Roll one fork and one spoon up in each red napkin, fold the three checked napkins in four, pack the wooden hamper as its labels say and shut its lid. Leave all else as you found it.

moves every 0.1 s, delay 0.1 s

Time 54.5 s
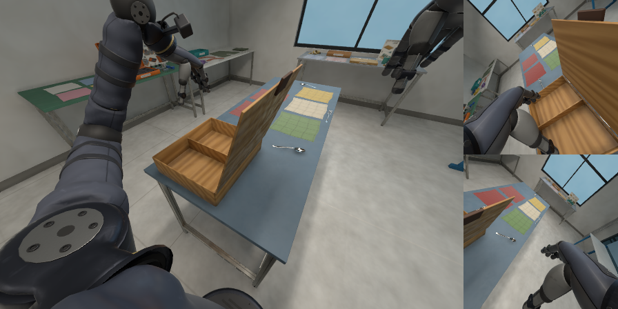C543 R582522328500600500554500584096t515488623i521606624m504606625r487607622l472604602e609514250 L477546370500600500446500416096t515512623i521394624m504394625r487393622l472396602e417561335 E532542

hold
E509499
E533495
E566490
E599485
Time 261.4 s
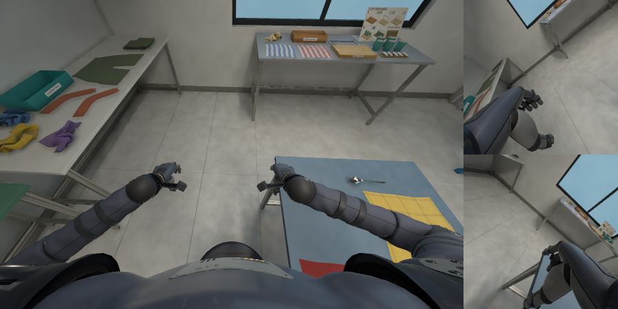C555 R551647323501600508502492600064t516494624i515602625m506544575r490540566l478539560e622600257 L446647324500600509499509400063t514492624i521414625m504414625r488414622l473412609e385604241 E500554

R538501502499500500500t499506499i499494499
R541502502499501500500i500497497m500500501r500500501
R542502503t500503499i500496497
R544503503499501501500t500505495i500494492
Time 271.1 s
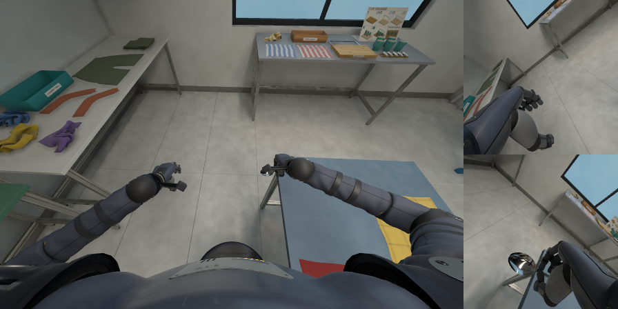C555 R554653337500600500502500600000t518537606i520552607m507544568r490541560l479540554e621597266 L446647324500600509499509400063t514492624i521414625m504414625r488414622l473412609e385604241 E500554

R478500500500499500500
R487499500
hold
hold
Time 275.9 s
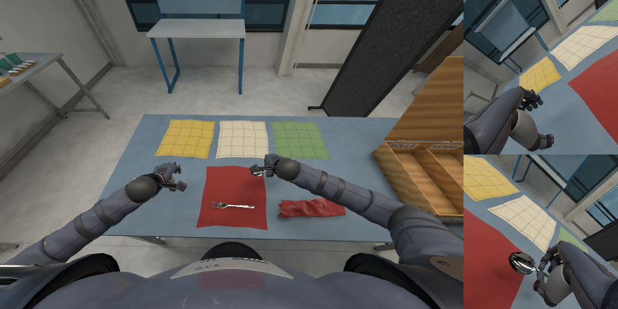C555 R544653337500600500501500600000t518537606i520552607m507544568r490541560l479540554e614602270 L446647324500600509499509400063t514492624i521414625m504414625r488414622l473412609e385604241 E500554

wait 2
Lt500501500i499498500m500501500
Lt500506501i498493501m500513496r500508499l500502500
Lt500513500i496487500m501531480r501531487l502521500
Lt500516499i495485498m502538459r501541467l506543485
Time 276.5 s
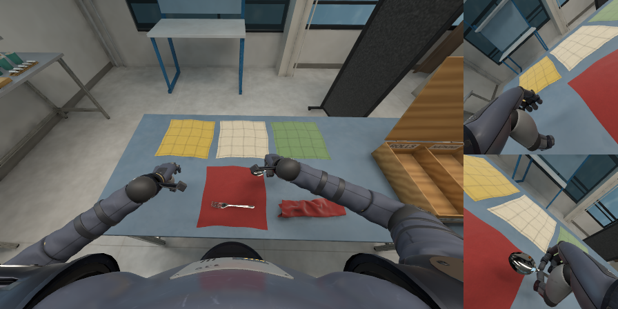C555 R545653337500600500501500600000t518537606i520552607m507544568r490541560l479540554e614602270 L446647324500600509499509400065t514494625i520411626m504418624r488416621l473413609e385604241 E500554

Lt501513498i496489497m502526458r502534454l506544462
Li498494498r501515464l502524454
Lm501501491r501503480
Li500499500m500500496l500499490
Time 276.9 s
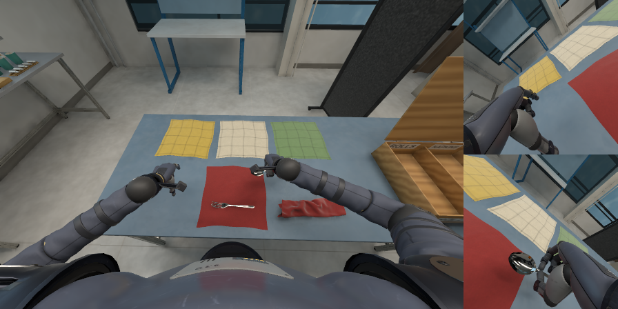C555 R545653337500600500501500600000t518537606i520552607m507544568r490541560l479540554e614602270 L446647324500600509499509400070t515511623i515395623m506457577r490461572l478462567e385604241 E500554

Lt500501500m500500498r500499496l501500498
Lr500500498l501500498
hold
hold
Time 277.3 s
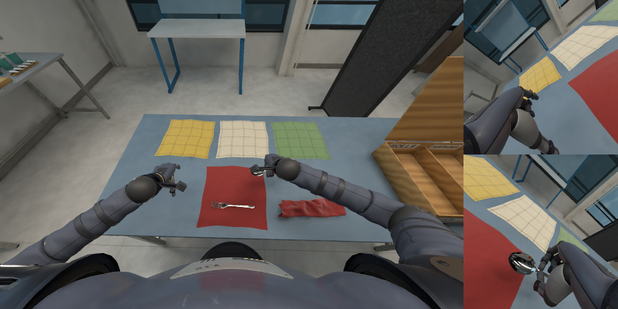C555 R545653337500600500501500600000t518537606i520552607m507544568r490541560l479540554e614602270 L446647324500600509499509400072t515513623i515394623m506457574r490460566l479462561e385604241 E500554

Ll500499499
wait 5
R501500500 L510500498t500495502i500505502
R503500501 L520500495499501500500t500491502i500509502
R504500501 L527501493t500489501i500510501
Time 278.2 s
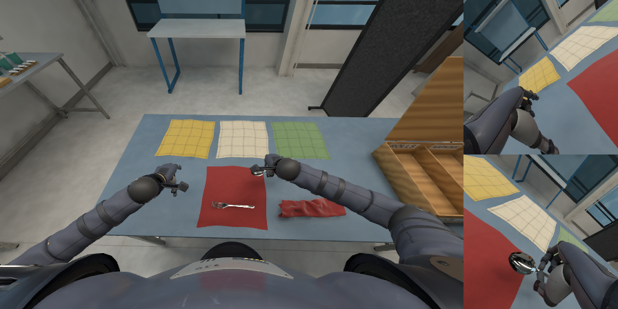C555 R545653337500600500501500600000t518537606i520552607m507544568r490541560l479540554e615602270 L447647324500600509499509400070t515511623i515395624m506457574r490460566l479461560e386605241 E500554

R504500502 L528502492499500500500t500491500i500509500
R504500502 L531504491499500500500t500492498i500510494
R504499502 L533505491498501500500t500491492
R505499502t502503498i500497499 L534507491t500488484i500511484
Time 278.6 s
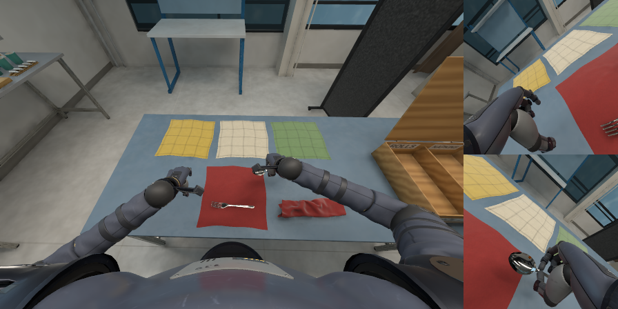C555 R547653338500600500501500600000t518537606i520552607m507544568r490541560l479540554e615601270 L461649320500600507498507400047t515496624i515413622m506457574r490460566l479461560e395613243 E500554

R505500502 L535509491499501500500t501488492i500504500m500500499
R506500502 L535511490498501500500t500486499i501514496m500500497r500499498l500500498e527516505
R506500502 L534512490498501500500t500498495i501505493m501500500r500499500l501500500
R505500503t500505498 L533513490498501500500t501496492i501505490m500500501
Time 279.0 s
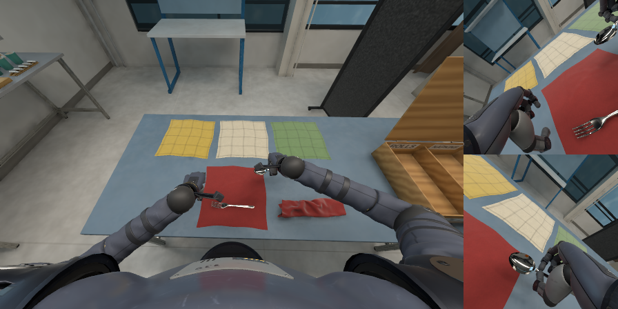C555 R549653339500600500501500600000t519537606i519552608m507544568r490541560l479540554e617600269 L476653316500600504496504400024t516480614i516426615m506456573r490460565l478461559e407622245 E500554

R504500503t500506497i501496498m500500499r500501499 L532514490498501500500t501498493i501502495r500500501l500500501
R505499502i501495498m500500498l500501499 L530515491498501500500t501495497i501506499
R505499502t501507496i501494497r500501498l500501498 L528515491499501500500t501492499
R505499502t501508496i501493496m500500498r500501498 L526515492499501500500t500497500i500505500
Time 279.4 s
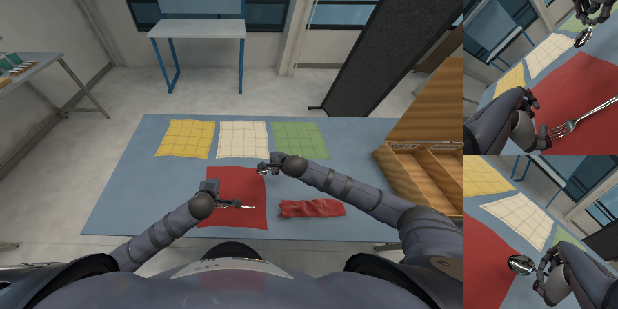C555 R551653340500600500501500600000t519537606i519552608m507544566r490542559l479541554e618599269 L489659311500600501495501400018t517477606i517431608m506456574r490460566l478461560e418627245 E500554

R505500502 L524516492499501500500t500499500i500504500
R504500502m500501498r500501498l500500499 L521517493t500500501e514504499
R503500502 L517519493t500498500e511503499
R503499502 L514518495t500497500
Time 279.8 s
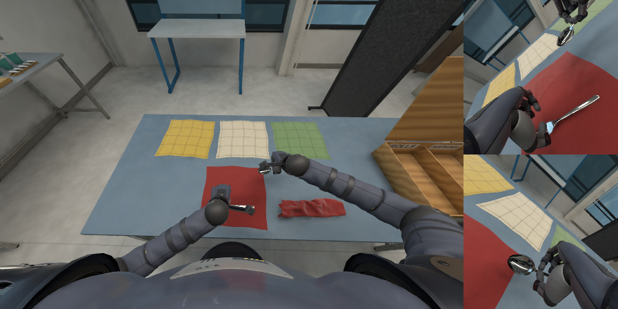C555 R553653341500600500501500600000t519537606i519552608m507545564r490543557l478541552e619598268 L499666308500600500494500400013t517473607i517435608m506457574r490460566l478461560e426630244 E500554

R503499501 L511516496t500495498i501506498m500500499r500500498l501500499
L507509497t500498500i500501500m500500501r500501500l501500500
R500500500 Lt500497499i500503499m500500499r500500499l500500499
L500500500t500501501i499498501m500500501r500500501l500500501
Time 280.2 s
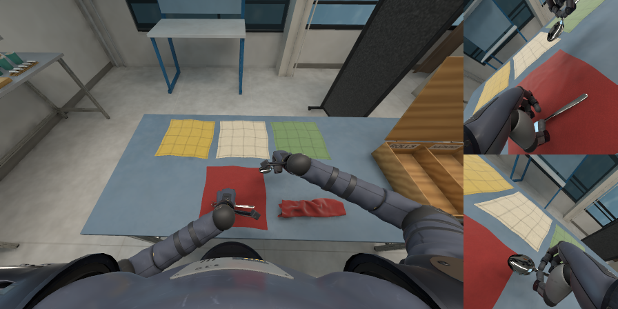C555 R554652341500600500501500600000t519537606i519552608m507545563r490543556l478541551e619598268 L503672306500600500494500400007t517469606i518438607m506457574r490460565l479461559e430630243 E500554

hold
L499501500i500498501
L499504500
L499507500
L499509500
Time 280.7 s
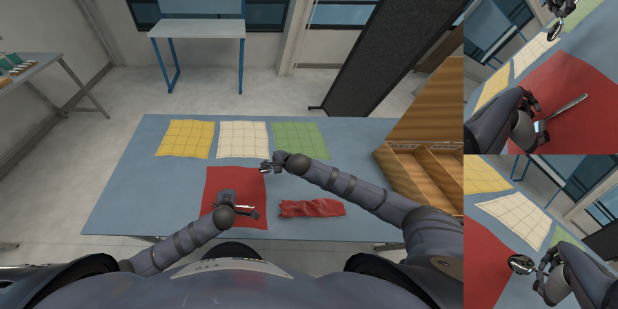C555 R554653341500600500501500600000t519537607i519552608m507545563r490543556l478541551e619598268 L503672306500600500494500400009t517470607i518436608m506457574r490460566l479461560e430630243 E500554

L498510500
L498510500
L499508500
L500504500
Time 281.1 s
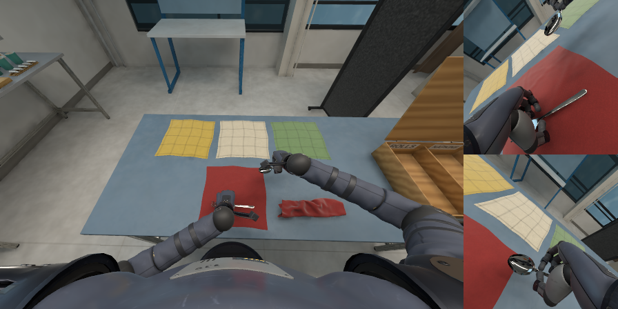C555 R554653341500600500501500600000t519537607i519552608m507545563r490543556l478541551e619598268 L502677306500600500494500400009t517470607i518436608m506457574r490460566l479461560e430630242 E500554

hold
hold
Lt500496500i500504500
Lt500495500i500505500
Li500505500
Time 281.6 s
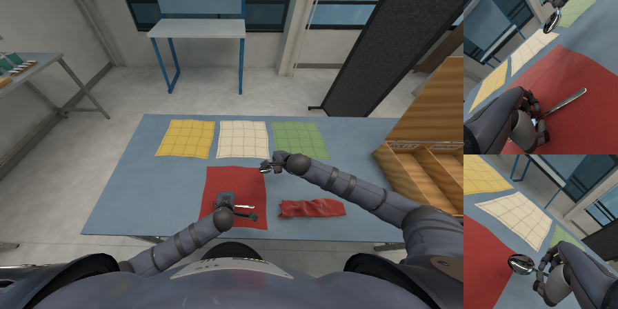C555 R554653341500600500501500600000t519537607i519552608m507545563r490543556l478541551e619598268 L502678306500600500494500400008t517469607i518437608m506457574r490460566l479461560e430630242 E500554

Li500505500
Lt500499500i501505500
Lt500498500i501506500
Lt500498500i501506500
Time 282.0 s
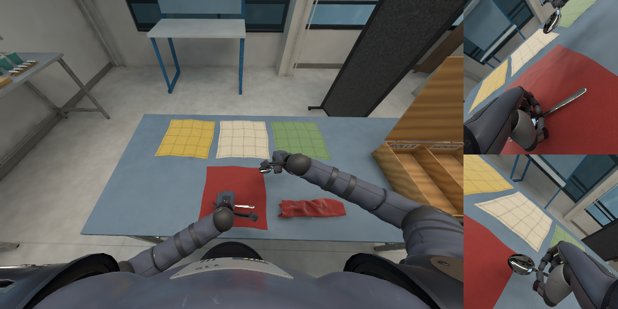C555 R554653341500600500501500600000t519537607i519552608m507545563r490543556l478541551e619598268 L502678306500600500494500400000t517465607i518443608m506457574r490460566l479461560e430630242 E500554

Lt500497500i500504499
Lt500500499i500502498m500500499r500500499l500500499
Lt501498497i501503497m500500497r500500497l500500497
Ll501500497
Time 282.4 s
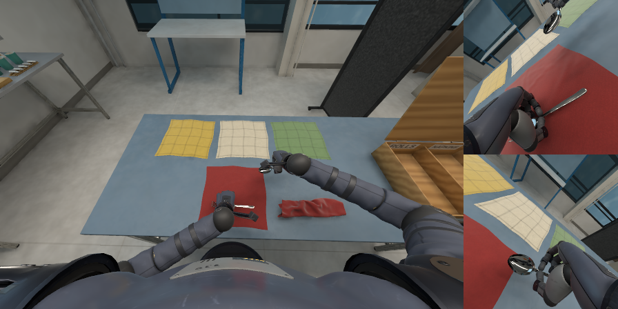C555 R554653341500600500501500600000t519537607i519552608m507545563r490543556l478541551e619598268 L502678306500600500494500400000t517464607i519447609m506457574r490460566l479461560e430630242 E500554

Lt501496498i501504498m500500497r500500497
Lt500496499m500500497r500500497l501499498
Rt500508495m500500499l500501499 Li500503499m500500497l500500498
Lm500500497r500500497l500500498
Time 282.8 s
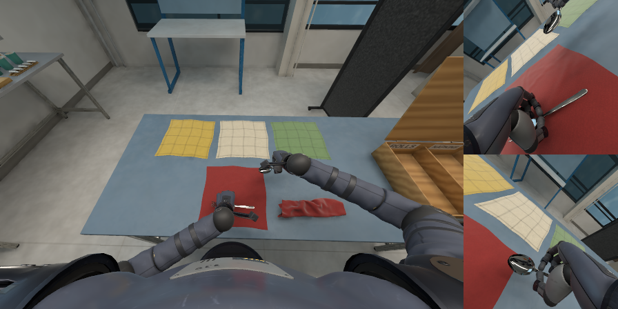C555 R554653341500600500501500600000t519537607i519552608m507545563r490543556l478541551e619598268 L502678306500600500494500400000t518464606i520448607m506457570r490460562l479460556e430630242 E500554

R500500500 Lt500496498i500504498m500500497l500500498
L500497500m500500497r500499498l500499498
L500493501m500499498
L500491502t501495498r500499499l500499499
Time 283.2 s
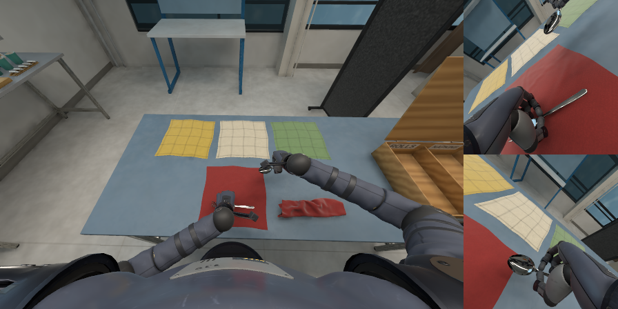C555 R554653341500600500501500600000t518537607i519552608m507545563r490543556l478542551e619598268 L502677306500600500494500400000t517464606i519448608m506457566r490460559l479460554e430630242 E500554

L500490502t501494498i501505498r500499499
L500490502t501494497i501506497m500500499
L501491502
L501494501r499499499l500500499
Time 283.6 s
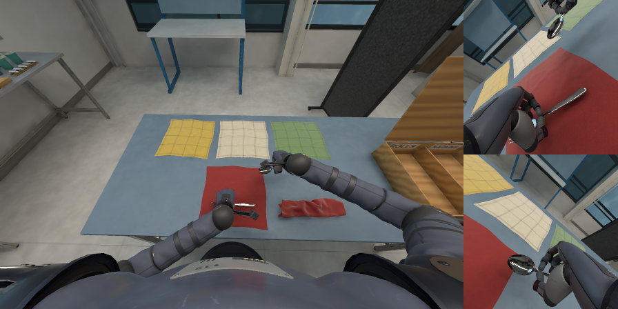C555 R554653341500600500501500600000t518537607i519552608m507545563r490543556l478542551e619598268 L502673307500600500494500400000t518463606i519448608m506456565r490459558l478459553e430630243 E500554

hold
hold
hold
R501500499 L500499508
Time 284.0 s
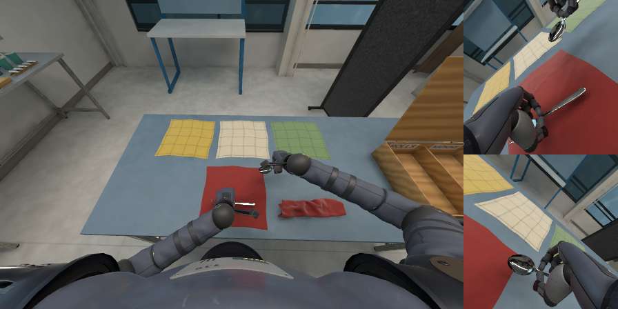C555 R554653341500600500501500600000t518537607i519552608m507545563r490543556l478542551e619598268 L503672307500600500494500400000t518463606i519448608m506456564r489458557l478459552e430630243 E500554

R503501499 L501499517
R505501499 L502498523e505499519
R506502499 L501498526
R507502498 L501499527
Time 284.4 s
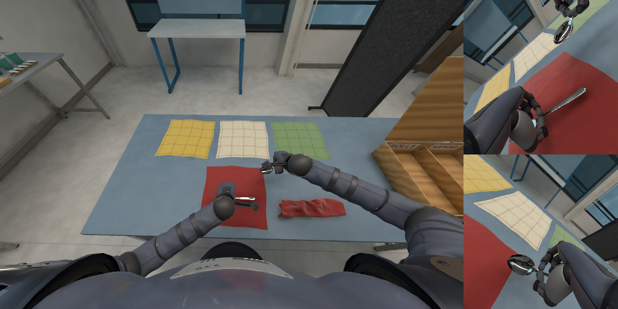C555 R555653341500600500501500600000t518537607i519552608m507545563r490543556l478542551e620597267 L503671315500600500494500400000t518463606i519448608m506456564r489458557l478459552e432630247 E500554

R507502497 L502499526500499500500
R507501497 L502498526
R507501498 L502499525
R507502498 L502500522
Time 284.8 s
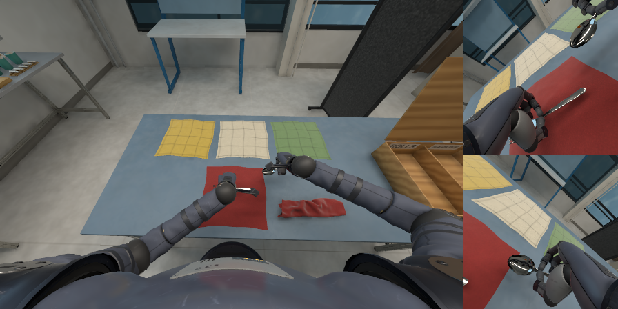C555 R558654340500600500501500600000t518537607i519552608m507545563r490543556l478542551e622596265 L504671326500600500495500400000t518463606i519448608m506456564r489458557l478459552e435630255 E500554

R506502498 L503500519
R506502498 L502504516
R506501498 L502509513
R505501498 L502513510
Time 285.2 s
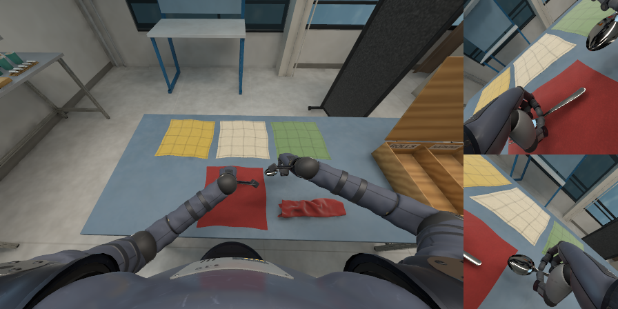C555 R561655339500600500501500600000t518537607i519552608m507545563r490543556l478542551e624595264 L505673334500600500495500400000t518463606i519448608m506456564r489458557l478459552e438629261 E500554

R504501498 L502515507e502499505
L500510503t500493496i501507496m500499499r500499499
L499503501
hold
